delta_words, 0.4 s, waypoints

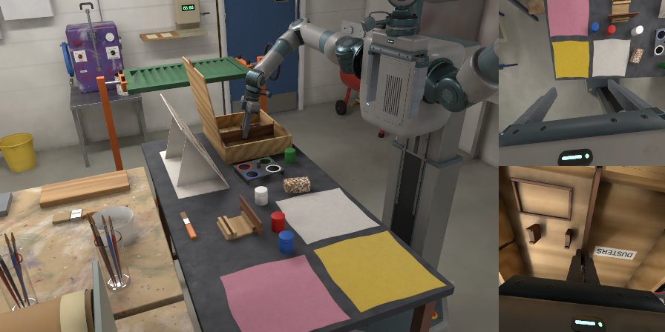R -52 754 1717, -23 97 -9, 35 0 -94, 6. L 330 350 952, 0 100 0, -45 0 89, 128. Base. Camera 791, -2 47 88, 100 4 0

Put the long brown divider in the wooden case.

R up 3 tipaway 0 close 6 L right 0 tipaway 0 B500500500
